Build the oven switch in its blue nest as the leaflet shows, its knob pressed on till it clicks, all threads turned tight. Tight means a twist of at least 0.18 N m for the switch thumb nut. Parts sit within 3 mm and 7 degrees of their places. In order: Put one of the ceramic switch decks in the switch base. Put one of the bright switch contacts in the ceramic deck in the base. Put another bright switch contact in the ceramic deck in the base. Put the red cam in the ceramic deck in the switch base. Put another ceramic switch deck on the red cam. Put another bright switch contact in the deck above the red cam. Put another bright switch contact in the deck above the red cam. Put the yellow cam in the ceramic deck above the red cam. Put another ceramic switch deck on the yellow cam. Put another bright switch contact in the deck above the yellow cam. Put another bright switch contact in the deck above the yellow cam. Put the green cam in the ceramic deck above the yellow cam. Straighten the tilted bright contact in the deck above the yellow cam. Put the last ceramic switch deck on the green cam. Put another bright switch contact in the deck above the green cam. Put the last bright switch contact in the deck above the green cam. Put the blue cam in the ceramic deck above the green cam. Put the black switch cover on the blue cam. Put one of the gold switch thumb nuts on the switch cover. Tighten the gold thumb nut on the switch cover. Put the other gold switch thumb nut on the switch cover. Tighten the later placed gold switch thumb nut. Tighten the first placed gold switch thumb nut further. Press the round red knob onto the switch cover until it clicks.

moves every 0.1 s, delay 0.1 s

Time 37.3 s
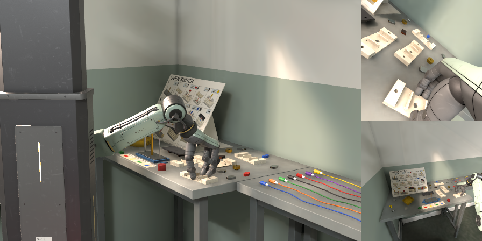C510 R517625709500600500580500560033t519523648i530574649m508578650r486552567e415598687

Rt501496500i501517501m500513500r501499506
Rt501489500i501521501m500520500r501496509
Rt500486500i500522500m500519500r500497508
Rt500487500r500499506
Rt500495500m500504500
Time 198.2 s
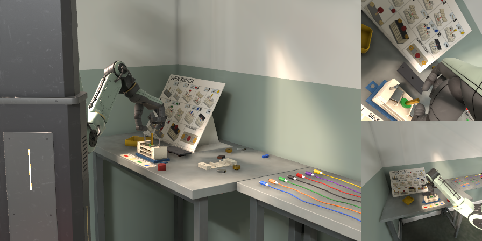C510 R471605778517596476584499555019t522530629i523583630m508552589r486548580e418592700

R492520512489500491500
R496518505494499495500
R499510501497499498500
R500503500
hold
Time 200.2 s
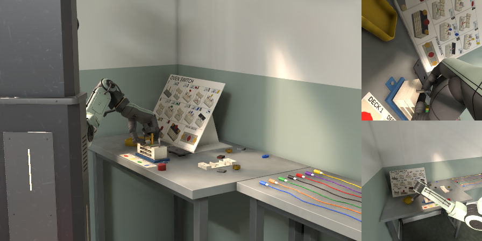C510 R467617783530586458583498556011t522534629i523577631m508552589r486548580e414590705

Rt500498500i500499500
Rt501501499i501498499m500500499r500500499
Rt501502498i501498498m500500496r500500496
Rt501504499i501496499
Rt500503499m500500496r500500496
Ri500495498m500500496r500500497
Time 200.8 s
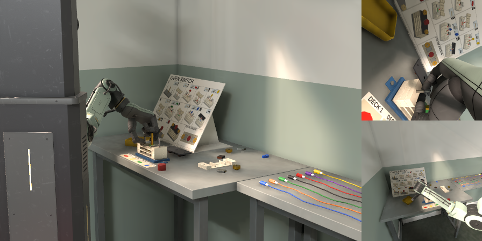C510 R467617783530586458583498556011t522534628i524576631m508552586r486548576e414590705

Rm500500496r500500497
Rm500500496r500501497
R500499500
R500498500501500501500m500501497r500501498
R500497500506500503500
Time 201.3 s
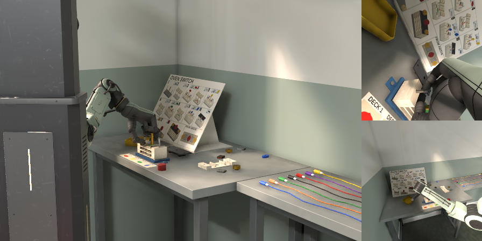C510 R467617783530586458583498556011t522534629i523576631m508552580r486549572e414590705

R500498500510500506500i501496498r500501498
R500501501508500505500t500501499i501497499m500500501r500501500
R500503501m500500503r500500501
R499503501r500500502
R499503501i500497499m500500502r500499502
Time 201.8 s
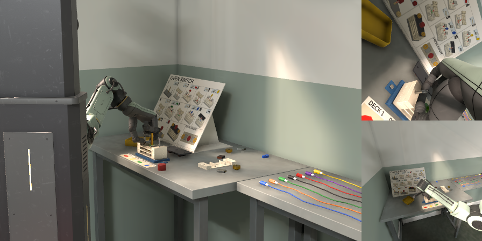C510 R467617783524591468583498555011t522534629i524576631m508553579r486550570e415592702

R498503500
R498504499m500500501
Rt501502499
R500504500i501496498m500500499r500501499
Rt501502499i501495498m500500498
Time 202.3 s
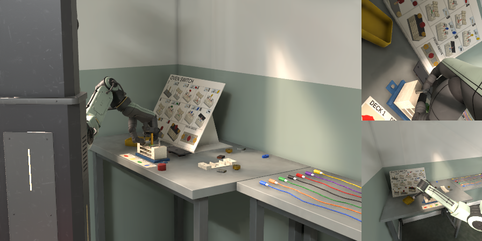C510 R467618783524592468583497555011t522535629i523576631m508553582r486549572e415592702

Rm500500498r500501498
Rm500500498
Rr500500498
Ri501496498r500500499
Rt500501500i500499500r500500501
Rt500499500i500501500m500500501r500500501
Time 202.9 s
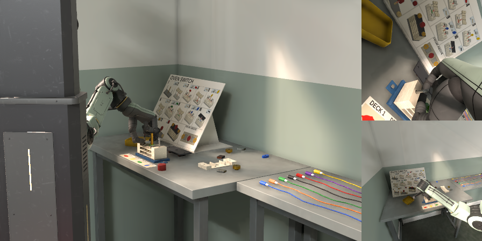C510 R467618783524592468583497555011t522535629i524576631m508553579r486551569e415592702

hold
Rt500498500i500501500
Ri500502500
Rt501496501i500505501
Rt501495501i499506501
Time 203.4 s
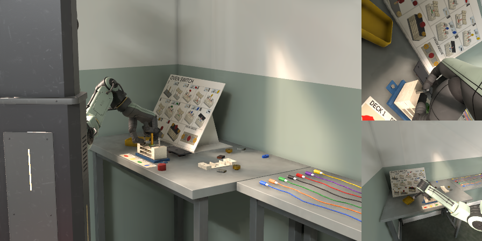C510 R467618783524592468583497555012t521533628i524577630m508553579r486551570e415592702

Rt501495500i499507501
Rt501496500
R500499500500500500500
R502484497504500503500t502500500m500499510r500498509
R506469492508500506500t501501500i500499500
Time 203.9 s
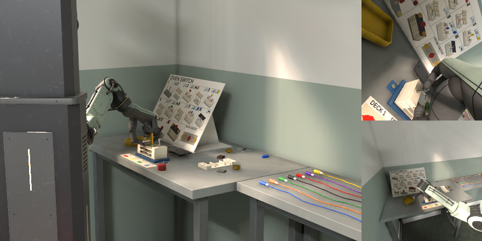C510 R467618783524592468583497555022t521527629i523583630m508553579r486551570e415592701

R513466480513500510500t501504499i501496499m500500504r500499504
R519471469517500513500t500501500i500499500m500501502r500500502
R522478466517500513500i500499500
R520483468514500511500t500501500i500501500
R513490479508500506500t500501500
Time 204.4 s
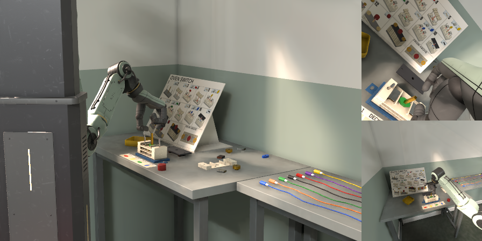C510 R474603773506600493583499555019t523529628i523582630m508553589r486548579e419594692

R504497493503501502500
R500500500
R500501501
hold
hold
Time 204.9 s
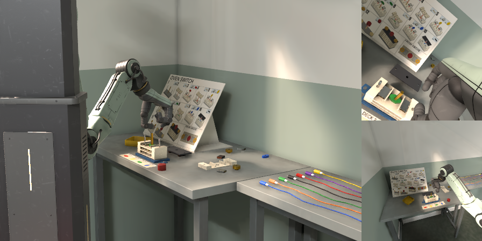C510 R477601768500600500584500554018t523530628i523582630m508553589r486548579e420595688

Rt500500501i500501502
Rt500496507i499507510m499500509
Rt500484517i501522519m498508532
Rt499469519i503534516m499538553
Rt498465511i505532506m500566547
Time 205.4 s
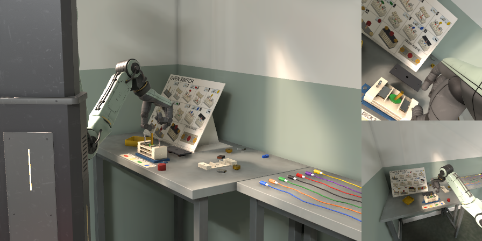C510 R477601768500600500584500554030t523524638i522593643m507553604r486548579e420595688

Rt498478503i507517500m501561524
Rt498489498i505506499m502534504
Rt499495499m501513499
hold
R501500500500499500500t499503501i501499500m501499500
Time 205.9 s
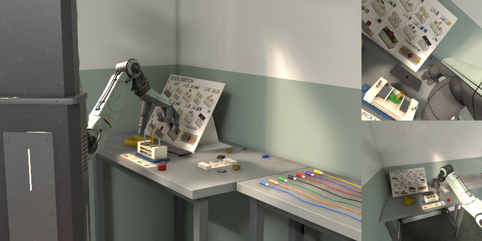C510 R477601768500600500584500554115t520489648i530625649m508624650r486548579e420595688

R513503497500492500500t500508501i500497501m500494500
R529507494500484500500t500511501i500494500m500490500
R539509492500478500500t500511500i500493499m500490500
R541509492500475500500t500510500i500491499m500489500
R540509492500474500500t500510500i500491500m500490500
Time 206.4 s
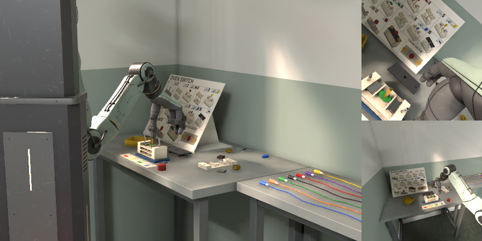C510 R487603766500600500570500571097t520500649i530616650m508616650r486548579e425595687

R538509493500473500500t500511500i500491500m500489500
R536509493500473499500t500504500i500490500m500495500
R535508492501473499500t500503500i500496500m500495500
R535508492501473500500t500502500i500496500m500496500
R536508493500474500500t499500500i500499500m500499500
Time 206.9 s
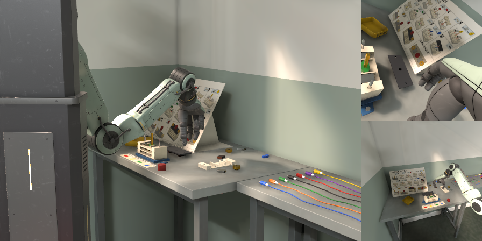C510 R508608762500600500526500597072t520511649i530602650m508603650r486549579e441590689

R535507494500475500500t500504500i500496500m500498500r500500497
R533507494500476499500t500501500i500499500r500500501
R530506494500478499500t500501500i500499500r500500501
R528506494500480499500t500505500i500497500m500496500r500500499
R527506494500482500500t500500499i500499500m500499500r500500501
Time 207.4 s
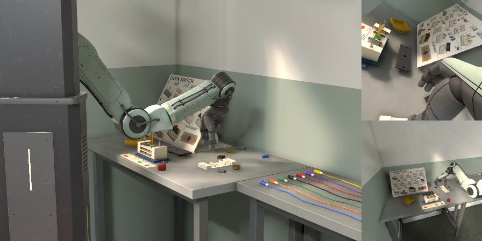C510 R526612759500600500479500598066t520514649i530599650m508599650r486548580e464578694

R525506495500484500500t500499500m500501500r500500501
R523505496500487499500
R521505496500489499500m500501500
R519504496500490499500
R511502497500494500500
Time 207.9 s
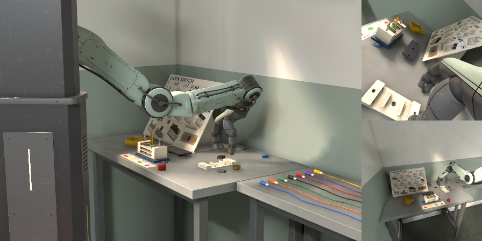C510 R540616756500600500452500588066t519514649i530598650m508599650r486548580e481561698

R503500499
hold
hold
hold
hold
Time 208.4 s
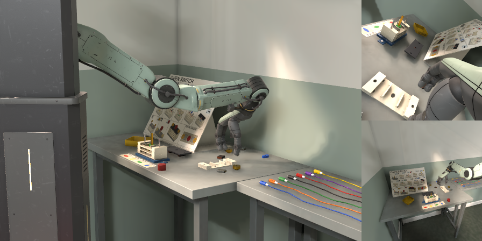C510 R543616756500600500447499585066t519514649i530598650m508599650r486549580e485556699

R500510500
R500519500
R500518500
R501512500500500499500
R500510500
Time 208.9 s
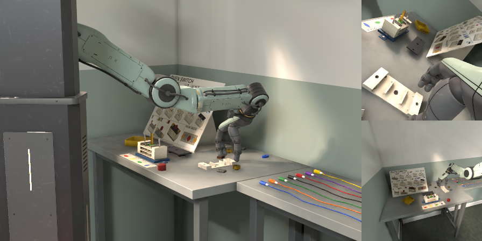C510 R543622756499600500447500585066t519514649i530598650m508599650r486549580e485555699

R499509500
R500506500
R500503500
hold
Ri501501500
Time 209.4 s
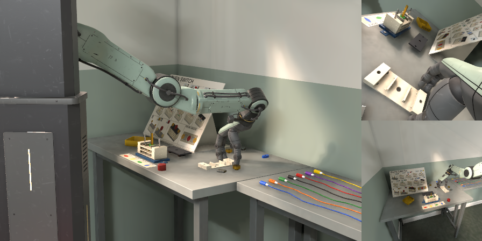C510 R543626756500600500447500585066t520514649i530598650m508599650r486549580e485555700

Rt500502500i501499500m500498500
Rt500505500i500495500m500495500
hold
Ri500495500m500495500
Rt500504500i500495500m500495500
Rt500504500i500495500m500495500
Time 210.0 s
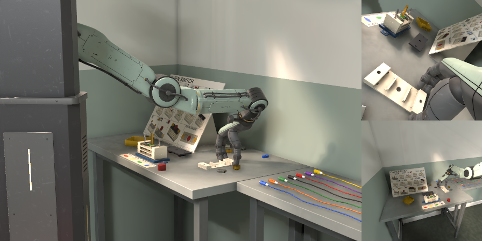C510 R543626756500600500447500585059t520517649i531595650m508594650r486549580e485555700

Rt500504500i500494500m500495500
Rt500505500i500494500m500495500
Rt500500499i500494500m501500500
Ri500494500m500501500
Rt500503499i500498499m500498499
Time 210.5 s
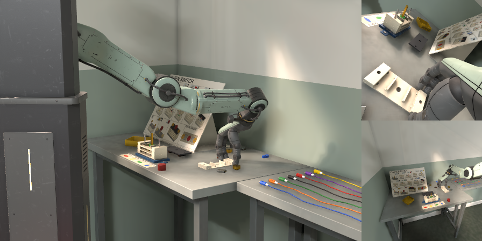C510 R543626756500600500447500585051t520518649i531589650m508589650r486549580e485555700

Rt501520497i499491498m500490497r500500498
Rt503537492i498483496m499483495r500500496
Rt504547486i497477494m499478492
Rt504545486r500500496
Rt504545486i497476494m500477492r500500497
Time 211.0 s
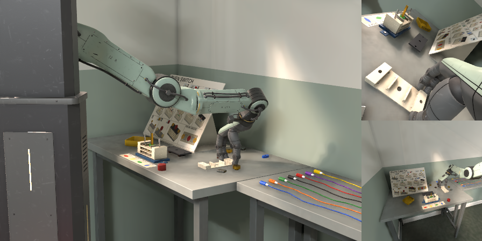C510 R543626756500600500447500585047t520521648i531587650m508587650r486549577e485555700

Rr500500497
Rr500501497
hold
Rt502535491i498483496m499482495r500500498
Rt501512498i499494499m500494498r500499500
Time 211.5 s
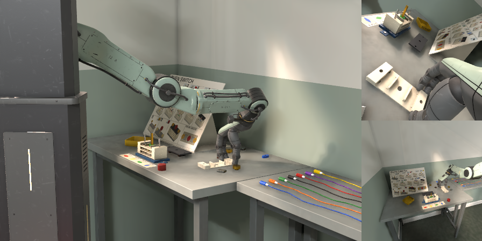C510 R543626756500600500447500585046t520521649i531586650m508587650r486549571e485555700

Rt500499500i500501500m501500500r500499502
Rm501501500
Ri500501500m500501500
Rt500501500i500501500m500501500
Rt500498500i500504500m500503500
Rt500496500i500509500m500507500r500500502
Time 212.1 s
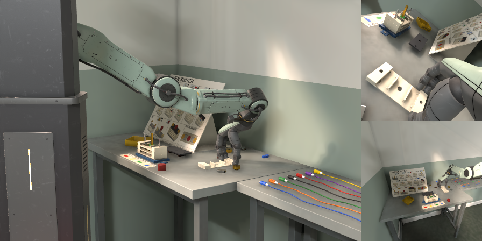C510 R543626756500600500447500585051t520518649i531587650m508589650r486548573e485555700

Rt500493500i499513500m500509500r500500504
Rt499493500i499513500m500509500r500500505
Rt499496500i499510500m500508500r500500504
Rt500501500
R500500500m500504500
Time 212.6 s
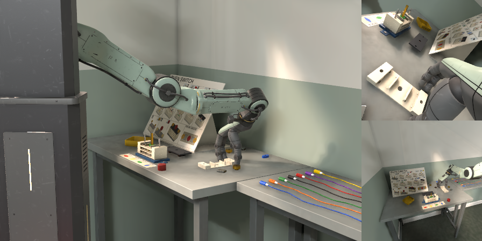C510 R543626756500600500447500585072t519511649i530603650m508600650r486548579e485555699

R500495500i501498500m500499500r500500501
R500488500i501496500m500497500
R500485500t500501500i501495500
R499484500t500507500i500498500m500498500r500500499
R499485500t501517499i499494500m500493499r500500497
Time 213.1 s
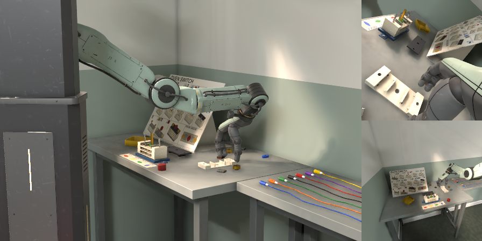C510 R543621756500600500447500585067t520513649i531600650m508599650r486548580e485556699

R500486500t500499500i500499500m500499500r500500501
R500491500r500500501
Rm500503501
hold
Rm500501500
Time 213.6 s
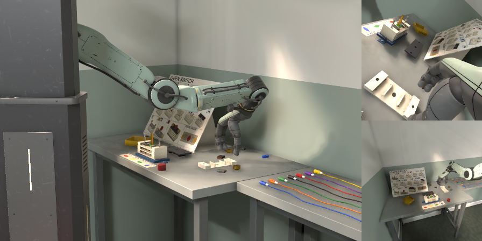C510 R543616756500600500447500585065t520514649i531599650m508598650r486548580e484557699

hold
R500500500500503500500
R500500500500506500500
hold
hold
R500510500
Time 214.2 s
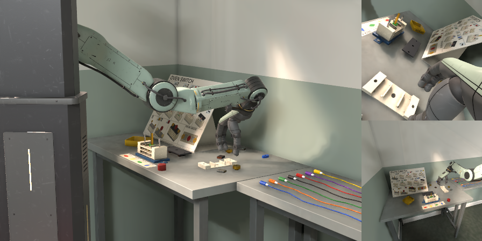C510 R543616756500600500452500588066t520514649i531599650m508599650r486548580e483559698

R500520500
R500518499
R500512499
R500509500500501500500
R499509500
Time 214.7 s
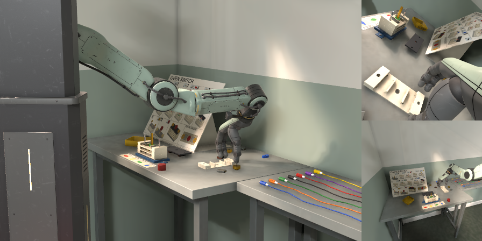C510 R543623755500600500452500588066t520514649i531599650m508599650r486548579e483558698

R500506500
R500503500
R500501500
Rt500502500i500498500m500498500
Rt500505500i500495500m500495500
hold
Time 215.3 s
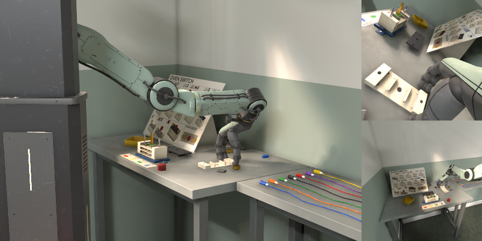C510 R543626755500600500452500588065t520514649i531598650m508598650r486548579e483558698

Rt500505500i500495500m500495500
Rt500504500i500495500m500495500
Rt500504500i500495500m500495500
Rt500504500i500495500m500495500
Rt500505500i500495500m500495500
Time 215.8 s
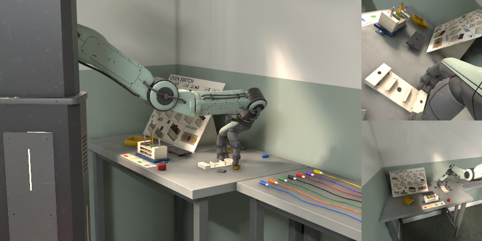C510 R543626755500600500452500588053t520518649i531591650m508590650r486548579e483558698

Rt499500500i500495500m500501500
Ri500495500
Rt500509499i499496499m500496499
Rt502527495i499489498m500487497r500500497
Rt504543488i498481495m499480494r500500496
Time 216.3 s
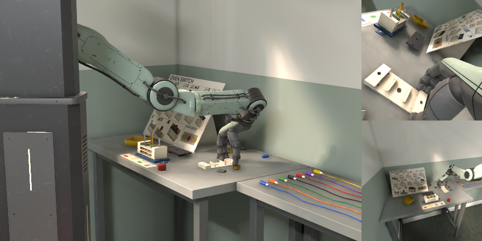C510 R543626755500600500452500588050t519519649i531587650m508588650r486548579e483558699

Rt505547485i498478494m499479492
Rt504546485i497478494m499476492r500500497
Rm499474491r500500497
Rr500500497
Rr500501497
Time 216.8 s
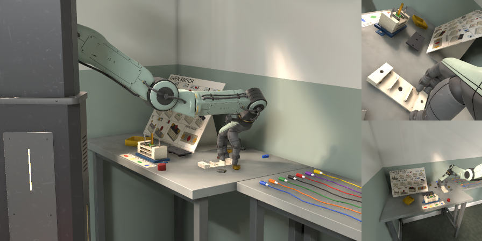C510 R543626755500600500452500588044t520523649i531583650m507588650r486548573e484558698

Rr500501497
R500501501
R500497501r500501497
R500491500
R500483500500501500500
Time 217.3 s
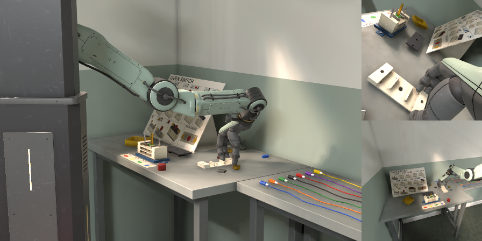C510 R543625755500600500452500588044t520523649i530583650m507589650r486550569e483558698

R499478500500504500500r500502499
R496474501500508500500
R492472501500512500500
R490471502500513501500
R486473503500515501500
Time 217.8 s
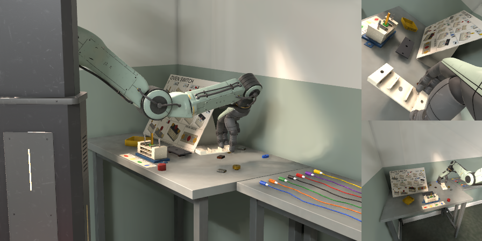C510 R541612756500600500465500594044t520523649i530583650m507589650r486552567e478564696

R480477503500516501500
R476480504500517501500
R473483505501518501500
R468487506501519501500
R465490506500521501500
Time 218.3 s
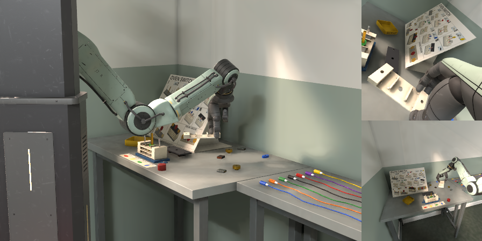C510 R529600758500600501497499600044t520523649i530583650m507589650r486552567e465576694

R461493507500523501500
R458496507501525501500
R456498507501526501500
R455499508501527501500
R454499509501527501500
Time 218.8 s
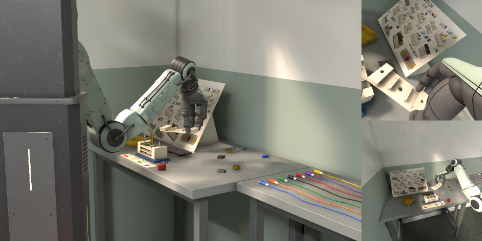C510 R506597761500600502543498590044t520523649i530583650m507589650r486552567e443589690

R452500509501526501500
R452500508501523500500
R456500507501520500500
R468503506500514501500
R481505504500508501500
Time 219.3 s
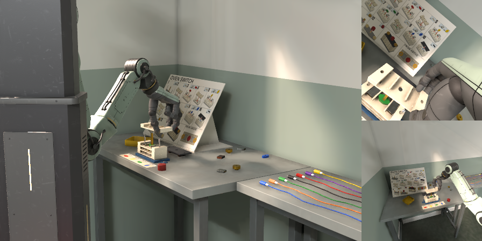C510 R481597765502600504577496563044t520523649i530583650m507589650r486552567e422595686

R492504502500504501500t503544485m501474490
hold
hold
R500500500
R500502500501501501500
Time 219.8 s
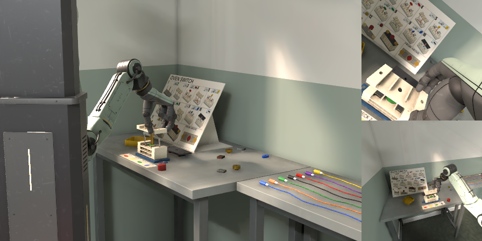C510 R478599766501600504581497559044t519523648i531583650m509589650r486552567e420596685

R501504500501502502500
R501504499
R500504500
R499505500
R500505500
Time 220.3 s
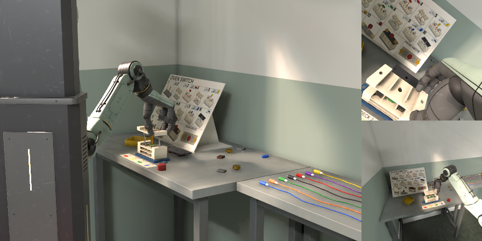C510 R478601766500600505582498558044t519523648i531583650m509589650r486552567e419596684

R500506500
R500507500
R500507499
R500506499
R500503500
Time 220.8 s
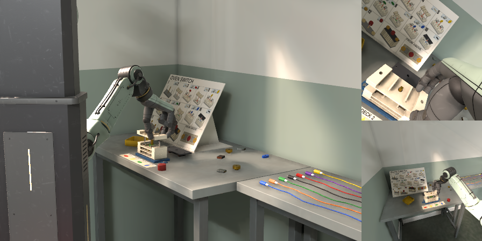C510 R478605766500600504582498558044t519523648i531583650m509589650r486552567e418596682

hold
hold
R500502500500501500500t505544485m499473489
R500504500
R499505500
R499504500
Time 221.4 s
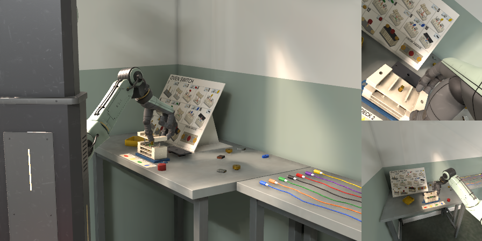C510 R478606766500600504582498557044t519523648i531583650m509589650r486552567e417596682

R500504500
R500503500
R500503500
R500503500
hold
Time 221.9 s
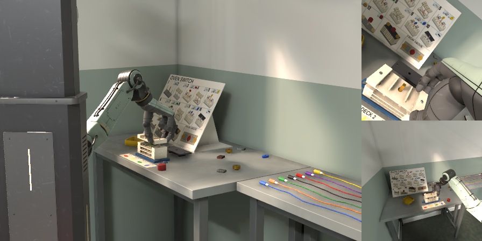C510 R478609766500600504582498557044t519523648i531583650m509589650r486552567e417597681

hold
hold
R500502499t505538489i497483495m498477492r500500499
R500505499501500500500t504531492i498487496m499481493
R500507500t503523496i498491498m499484495
R500507500t503517498i499494499m500487496
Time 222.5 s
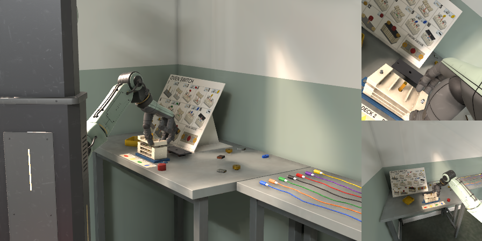C510 R478610766500600505582497557044t519522649i531583650m508589650r486552567e416597679

R500505500t502514498i499496499m500489496
Rt502513498i499497499m500490497
Rt502511498i499498499m500491497
Rt502510499i499499500m500491498
Rt501507499m500493498
Rt501503500i500499500m500497500
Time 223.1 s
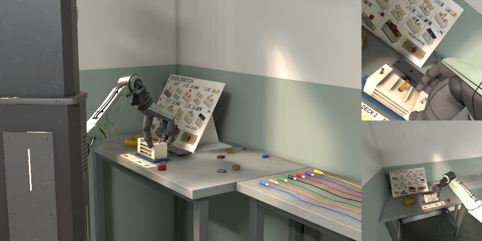C510 R478612766500600505582497557046t520521649i531583650m507589650r486552567e415597678

Rt500501500i500501500m501500500
Rt500499500m500501500
Ri500502500
Rt500499500i500502500m500501500
Rt500497500i500504500m500502500
Rt500495500i500511500m500506499r500499503
Rt500493500i499518500m500509499r500498506
Rt500496500i499517500m500506500r500499507
Ri500506500m500502500r500499507
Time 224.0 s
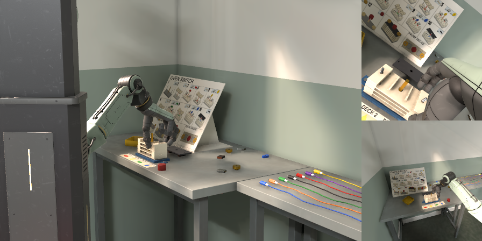C510 R478612766500600505582497557066t519514649i531598650m508599650r486550571e415597678

R500500500i500498500r500499506
R500499500r500498505
R500495500t500501500
R500489500
R500486500
